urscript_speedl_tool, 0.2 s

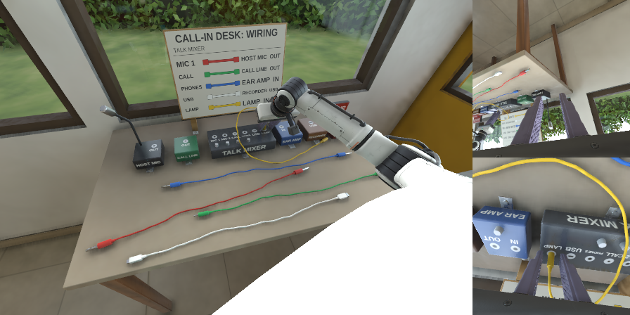R 114 466 616, -12 83 54, -98 0 -22, 32. L -490 339 17, 13 57 81, -99 0 16, 32. Base. Head -33 46. Camera 534, 0 72 69, 100 0 0

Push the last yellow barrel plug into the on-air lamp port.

speedl(in_tool([-0.001, 0.000, -0.011, 0.00, 0.00, 0.00]), a=5) # right
rq_move(191) # right
speedl(in_tool([0.000, 0.000, 0.000, 0.00, 0.00, 0.00]), a=5) # left
rq_move(191) # left
set_base([0.000, 0.000, 0.00])
set_head([0.00, 0.00])
